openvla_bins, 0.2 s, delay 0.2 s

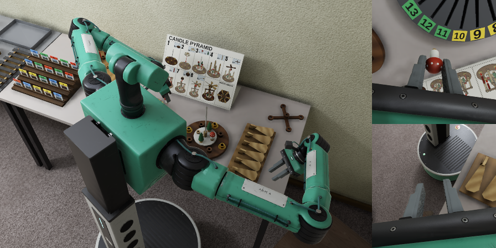R 350 200 1498, -67 58 47, -21 -75 63, 30. L -96 -131 1866, 23 53 82, -45 -69 57, 26. Base. Camera 1473, -1 -64 -77

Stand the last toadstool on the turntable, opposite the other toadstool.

128 128 128 128 128 128 69 155 149 110 128 141 145 0 128 128 128
